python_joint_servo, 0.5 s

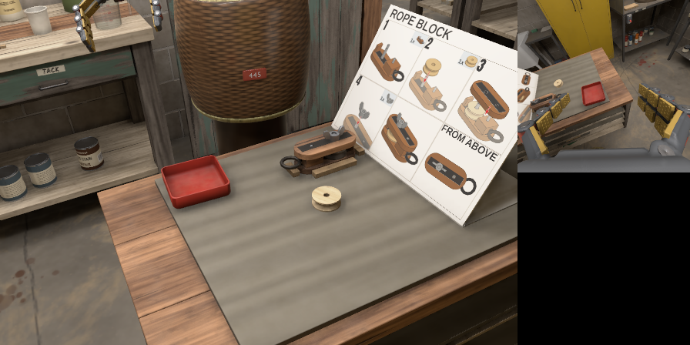R joints 71 0 41 125 94 52 26, 358 -281 286, 81 7 -58, -2 -99 -14, 132. Torso joints 425. Camera 1369 -144 621, -81 9 -57, 16 99 -7
arm.servo_j([1.242, 0.002, 0.718, 2.188, 1.641, 0.912, 0.462])
arm.gripper.move(0.132)
torso.move(0.425)

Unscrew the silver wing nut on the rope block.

arm.servo_j([1.190, -0.014, 0.725, 2.197, 1.631, 0.875, 0.427])
arm.gripper.move(0.092)
